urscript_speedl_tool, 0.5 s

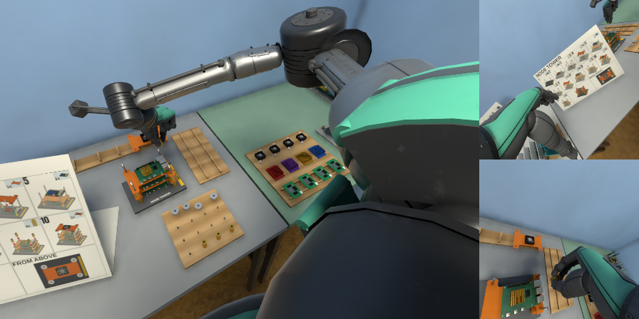R -205 425 453, 1 100 7, 3 -7 100, 3, tips 16 37 125, 24 55 125, 7 55 126, -10 42 58, -22 41 52. L -521 279 -92, 0 100 0, 30 0 -95, 96, tips 15 12 123, 21 -106 124, 4 -106 125, -13 -107 122, -28 -104 102. Base. Head -46 46. Camera 592, 2 74 67, 100 -3 0

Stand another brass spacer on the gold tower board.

speedl(in_tool([0.038, 0.028, 0.024, -0.01, 0.01, -0.02]), a=5) # right
rq_move(255) # right
set_thumb([0.000, 0.000, 0.000]) # right
set_index([0.000, 0.000, 0.000]) # right
set_middle([0.000, 0.000, 0.000]) # right
set_ring([0.000, 0.000, 0.000]) # right
set_little([0.000, 0.000, 0.000]) # right
speedl(in_tool([0.000, 0.000, 0.000, 0.00, 0.00, 0.00]), a=5) # left
rq_move(0) # left
set_thumb([0.000, 0.000, 0.000]) # left
set_index([0.000, 0.000, 0.000]) # left
set_middle([0.000, 0.000, 0.000]) # left
set_ring([0.000, 0.000, 0.000]) # left
set_little([0.000, 0.000, 0.000]) # left
set_base([0.000, 0.000, 0.000])
set_head([0.00, 0.00])
